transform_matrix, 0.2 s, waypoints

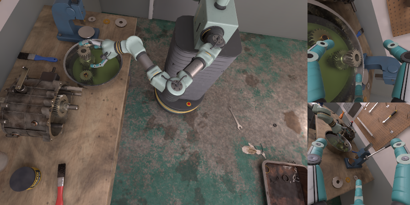R 448 -125 344, 59 81 -7, 80 -56 21, 142, tips 0 -82 147, 71 41 147, -71 41 147. L 679 328 158, 93 0 -37, 37 8 93, 116, tips 0 66 146, 57 -33 146, -57 -33 147. Camera 384 857 839, -6 -39 -92, -99 -8 10
right matrix: -0.128 0.800 0.586 0.448 0.178 -0.563 0.807 -0.125 0.976 0.208 -0.070 0.344; gripper: 0.142; thumb: 0.000 -0.082 0.147; index: 0.071 0.041 0.147; middle: -0.071 0.041 0.147
left matrix: -0.035 0.367 0.929 0.679 0.996 0.085 0.005 0.328 -0.077 0.926 -0.369 0.158; gripper: 0.116; thumb: 0.000 0.066 0.146; index: 0.057 -0.033 0.146; middle: -0.057 -0.033 0.147

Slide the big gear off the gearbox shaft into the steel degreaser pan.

right matrix: -0.128 0.800 0.586 0.449 0.178 -0.563 0.807 -0.124 0.976 0.208 -0.071 0.344
left matrix: -0.044 0.295 0.955 0.647 0.983 0.185 -0.012 0.388 -0.180 0.937 -0.298 0.168; gripper: 0.117; index: 0.058 -0.033 0.146; middle: -0.058 -0.033 0.147
